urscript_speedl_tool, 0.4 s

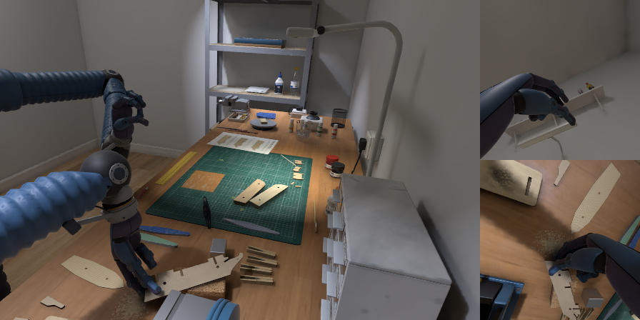R -143 458 426, 67 59 -45, -43 80 42, 0, tips 16 39 143, 25 55 142, 7 53 142, -9 36 57. L -250 214 767, 77 -29 -56, 23 96 -18, 30, tips 14 -19 144, 24 -64 142, 7 -64 142, -9 -31 70. Camera 499, 2 40 92, 100 -4 0

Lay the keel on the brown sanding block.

speedl(in_tool([-0.001, 0.006, 0.003, -0.13, 0.02, -0.01]), a=5) # right
rq_move(252) # right
set_thumb([-0.003, -0.028, 0.004]) # right
set_index([0.004, 0.017, 0.005]) # right
set_middle([0.001, 0.014, 0.006]) # right
set_ring([0.000, 0.000, 0.000]) # right
speedl(in_tool([0.000, 0.000, 0.000, 0.00, 0.00, 0.00]), a=5) # left
rq_move(190) # left
set_thumb([0.000, 0.000, 0.000]) # left
set_index([0.000, 0.000, 0.000]) # left
set_middle([0.000, 0.000, 0.000]) # left
set_ring([0.000, 0.000, 0.000]) # left
